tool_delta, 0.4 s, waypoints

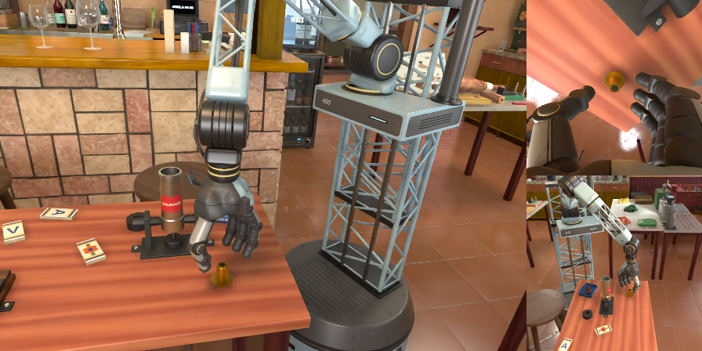R -56 491 641, 0 100 0, 65 0 76, 67, tips 0 -46 176, 30 44 178, 0 44 178, -30 44 178. Camera 570, 3 43 90, 100 -6 0

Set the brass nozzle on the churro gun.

R499500533500500500469t500517500i500483500m500483500r500483500
